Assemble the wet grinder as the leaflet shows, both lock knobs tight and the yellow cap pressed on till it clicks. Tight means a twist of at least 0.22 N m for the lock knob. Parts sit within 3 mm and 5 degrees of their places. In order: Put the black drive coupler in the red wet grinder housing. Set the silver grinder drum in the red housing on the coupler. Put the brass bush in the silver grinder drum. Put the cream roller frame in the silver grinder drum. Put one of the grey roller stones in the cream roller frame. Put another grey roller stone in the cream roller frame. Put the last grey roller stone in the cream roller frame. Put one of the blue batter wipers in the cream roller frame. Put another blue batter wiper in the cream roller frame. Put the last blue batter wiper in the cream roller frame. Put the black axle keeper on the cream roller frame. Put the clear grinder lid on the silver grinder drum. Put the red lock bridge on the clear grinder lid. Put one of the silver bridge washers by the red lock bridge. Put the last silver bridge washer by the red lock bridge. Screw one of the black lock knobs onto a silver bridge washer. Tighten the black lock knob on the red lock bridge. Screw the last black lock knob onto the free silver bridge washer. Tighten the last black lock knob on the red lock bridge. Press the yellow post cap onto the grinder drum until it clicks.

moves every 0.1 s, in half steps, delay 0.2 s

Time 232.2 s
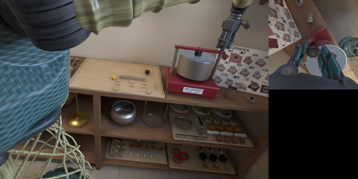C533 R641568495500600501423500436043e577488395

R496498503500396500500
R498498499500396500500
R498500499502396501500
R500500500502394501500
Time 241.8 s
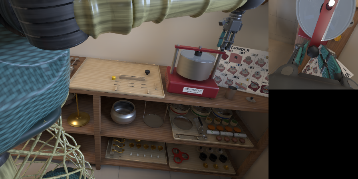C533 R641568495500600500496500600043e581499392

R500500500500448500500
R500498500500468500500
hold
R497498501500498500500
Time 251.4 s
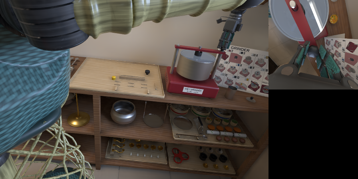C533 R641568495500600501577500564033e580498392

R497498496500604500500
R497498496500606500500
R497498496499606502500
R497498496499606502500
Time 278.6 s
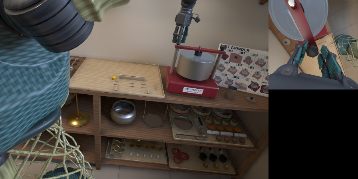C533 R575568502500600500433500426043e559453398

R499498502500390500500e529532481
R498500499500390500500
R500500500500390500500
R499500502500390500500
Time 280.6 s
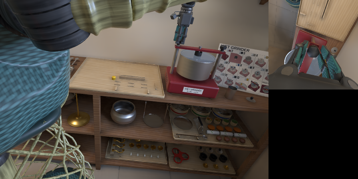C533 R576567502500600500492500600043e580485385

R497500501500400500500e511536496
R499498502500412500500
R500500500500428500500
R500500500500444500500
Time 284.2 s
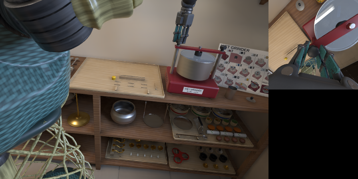C533 R576568502501600501547501412033e572468389

R495500497500608500500
R495500497500604500500
R495500497500590500500
R495500497498574499500
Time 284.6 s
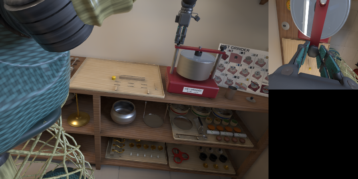C533 R576568502500600501469501405033e567462392

R495500497500558500500
R496500498500540500500
hold
hold
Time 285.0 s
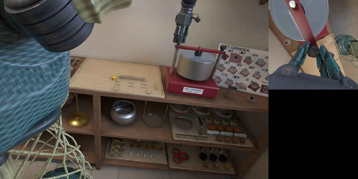C533 R576568502501600501426501433033e563456395

R496500498499500502510
hold
hold
hold
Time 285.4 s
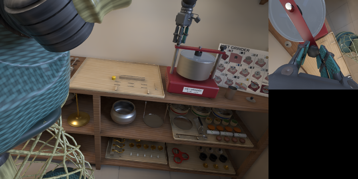C533 R576568502500600500423500436039e562455396

R499500502500498500500
R499500502500480500500
R498498499500458500500
R498498499500430500500
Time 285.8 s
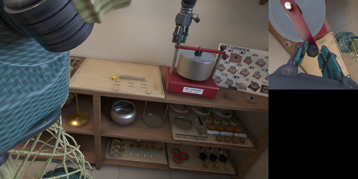C533 R576568502500600500425500434043e562456396

R500500500500404500500
R499500502500392500500
R499500502500390500500
R500498500500392500500
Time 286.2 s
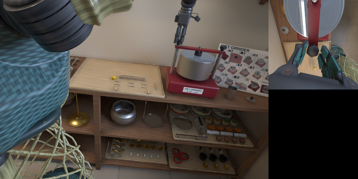C533 R576567502500600500474500403043e567461393

R498500499500394500500
R498500499500394500500
R497500501500394500500
R499500502500396500500
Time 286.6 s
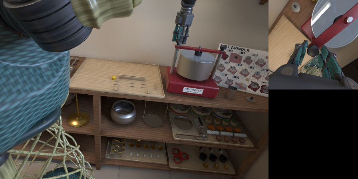C533 R576567502501600500552500415043e572468390

R500500500499396502500
R498500499499396502500
R499500502500396500500
R499500502500396500500
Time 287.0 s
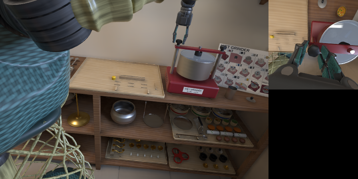C533 R576567502500600500598500478043e575474388

R497498501500394500500
R498500499500394500500
R500498500500396500500
R498500499499396502500e512532493
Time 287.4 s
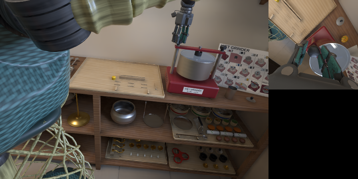C533 R575567502501600500584499554043e578480386

R498500499499394502500
R499500502500394500500
R499500502500396500500
R497500501500396500500
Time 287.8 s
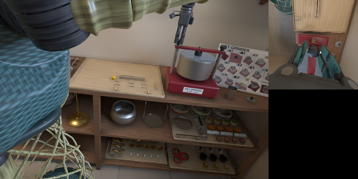C533 R576568502500600500520500598043e580486384

R497500501500396500500
R500500500500400500500e509530495
R500498500500410500500e510536494
R500500500500420500500
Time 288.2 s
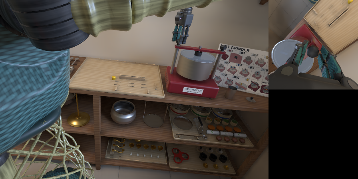C533 R575568502500600500445500584043e581489384

R498500499500436500500
R497500501500452500500
R497500501500472500500
R499498502500490500500
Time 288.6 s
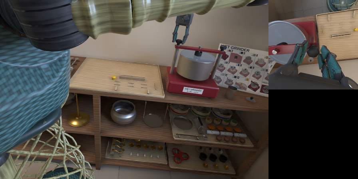C533 R576568502500600500409500542043e583495383

hold
R498498499500500500460
R498500499500500500460
R500500500500500500460
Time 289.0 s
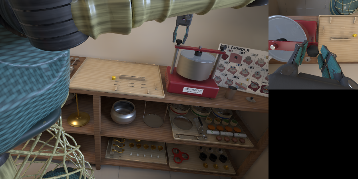C533 R576568502500600500406500534043e583495383

R497500501
R497500501500502500500
R497500501500520500500
R497500501500542500500
R496500503500568500500e488456507
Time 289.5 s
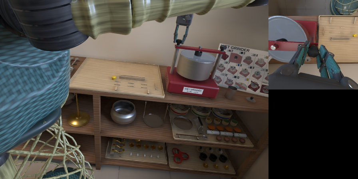C533 R576568502500600500406500535033e583495383

R497500501500592500500e483438507
R497500501500604500500
R497500501500604500500
R498500499500604500500
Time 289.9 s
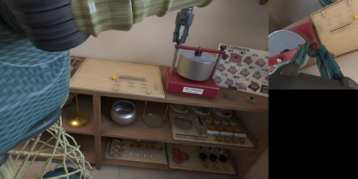C533 R576567502500600500434500575033e581487384

R498500499498606499500
R498500499498606499500
R499500497500604500500
R499500497500604500500
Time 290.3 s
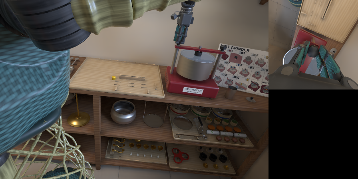C533 R576567502500600500507500600033e579482385

R499500497498606499500
R499500497498606499500
R497500496500604500500
R498500495500606500500
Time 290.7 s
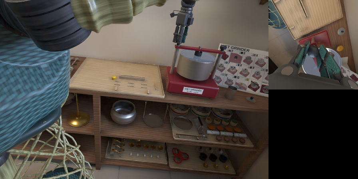C533 R576567503500600501576499565033e577477387

R498500495498606499500
R498500495497604501500
R495500496497604501500
R496500494497606501500
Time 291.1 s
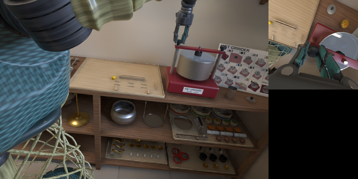C533 R576567503500600501600500491033e574472388

R495500496500606500500
R495500497500604500500
R495500497499606502500e472464520
R495500497499610502500
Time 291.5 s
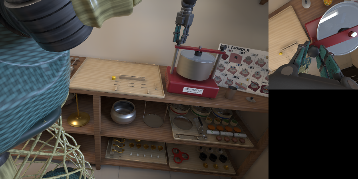C533 R576567503501600501563500422033e570465390

R495500497497610501500
R495500497497608501500
R495500497498596499500
R495500497498580499500
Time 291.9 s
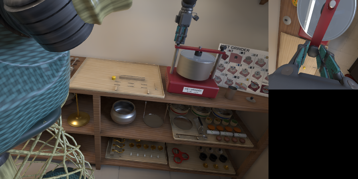C533 R576567502500600501487501401033e564458394

R495500497497562501500
R495500497499548502500
R495500497499528502500
hold
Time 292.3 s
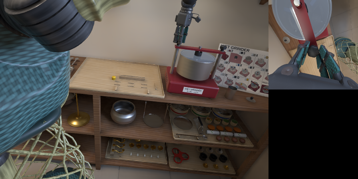C533 R576567502501600501432501427033e558452398

hold
R496500500497498501510
hold
hold
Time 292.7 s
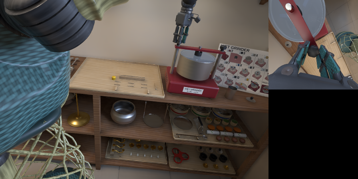C533 R576567502500600501423501437033e557450399

R499500497500500500500
R501500498500496500500
R500498500500478500500
R497500501500454500500
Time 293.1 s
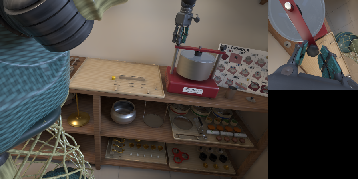C533 R575568502500600500423500436043e557451399

R497500501500426500500
R500500500500404500500
R500500500499392502500
R500500500501390503500
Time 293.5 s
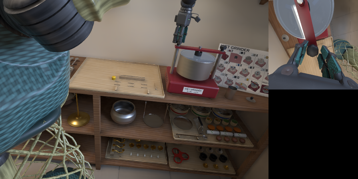C533 R575567502501600500448500414043e561454397

R499500502502390501500e528534480
R497500501500390500500
R497498501500392500500
R498500499500394500500
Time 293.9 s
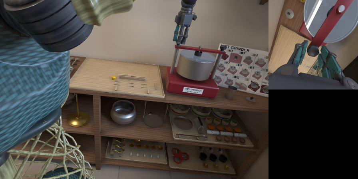C533 R576568502500600500528500404043e568462392

R500500500500394500500
R500500500500396500500
R499500502500396500500
R497500501499396502500
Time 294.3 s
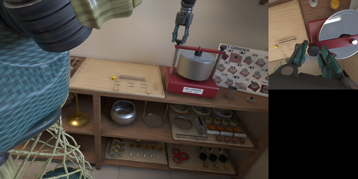C533 R575567502501600500589500454043e572469389

R498500499499394502500
R500500500500394500500
R500500500500396500500
R497498501500396500500
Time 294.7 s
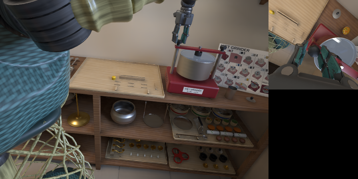C533 R575567502500600500595500531043e576476387

R497500501500396500500
R500500500500396500500
R500500500500396500500
R500500500500394500500e512532495
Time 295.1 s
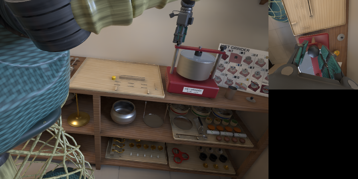C533 R575567502500600500545500589043e578481386

R497500501500394500500
R497500501500396500500
R497498501500398500500e510530494
R498500499500410500500
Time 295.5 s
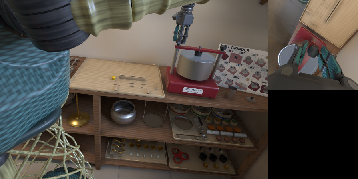C533 R576568502500600500467500594043e581487384

R501502498498424499500
R500500500500440500500
R498498504500458500500
R497498501500478500500
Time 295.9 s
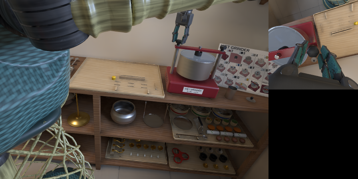C533 R576568502500600500415500553043e582491383

hold
R500500500
R500500500500500500460
R500500500500500500460
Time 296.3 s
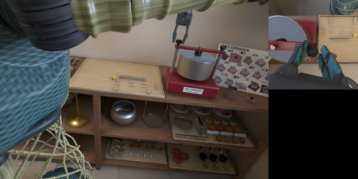C533 R575568502500600500406500534043e582492383

R498498499500500500460
R497498501500500500466
R497498501500506500500
R497498501500526500500
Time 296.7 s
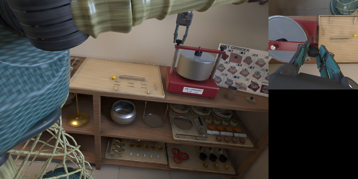C533 R576568502500600500406500534033e582492383

R497498501500550500500
R497498501500576500500e495480502
R497498501500596500500
R497498501500604500500
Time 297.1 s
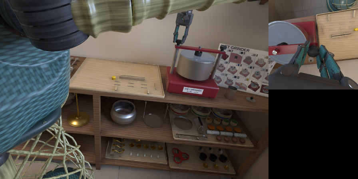C533 R576568502500600500415500552033e582491383

R497498501500604500500
R498498499500604500500
R498498499500606500500
R498498499500606500500
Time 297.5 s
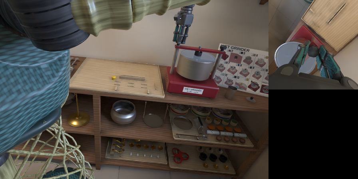C533 R576568502500600500473500596033e581487384

R498498499500604500500
R499498497500604500500
R499498497500606500500
R497498496500606500500
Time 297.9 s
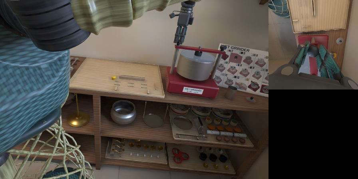C533 R576568502500600500550500586033e579482385

R497498496500604500500
R497498496498604499500
R497498496498606499500
R497498496498606499500
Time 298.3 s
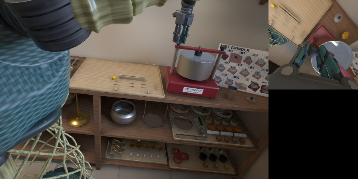C533 R576568502500600501597500525033e577477386

R497498496498604499500
R495498497498604499500
R495498497498606499500
R495500497500606500500
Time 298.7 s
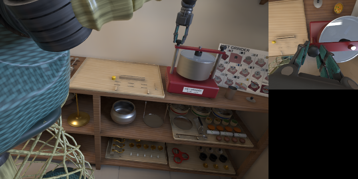C533 R576568503500600501586500448033e574472388

R495500497500604500500
R495500497500604500500
R495500497499608502500
R495500497499606502500
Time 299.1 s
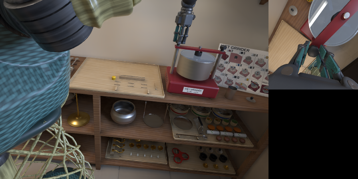C533 R576568502501600501523501403033e570465391

R495500497500594500500
R495500497498578499500
R495500497498560499500
R495500497500544500500
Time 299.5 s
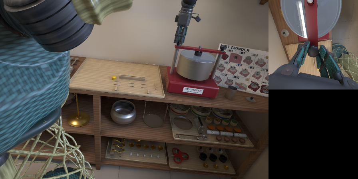C533 R576568502500600501449501414033e565458394

R496500498499524502500
hold
hold
R496500498499502502512
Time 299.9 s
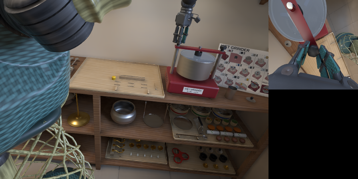C533 R576568502501600501424501435033e562455396

hold
hold
hold
R500496500
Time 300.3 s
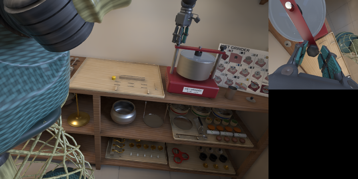C533 R575568502500600500424500436045e562455396

R498482499
R496470500
R490464502500494500500
R481468502498486499497
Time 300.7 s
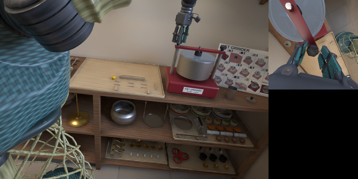C533 R576566502500600500423500436045e562455396

R470478503498476499500
R460486505500470500500
R455494505500466500500
R453502501500464500500
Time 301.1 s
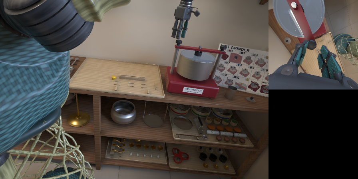C533 R572560502500600500430500428042e561452394

R453514501500464500500
R455522500500464500500
R455526500499462502500
R455530500499462502500
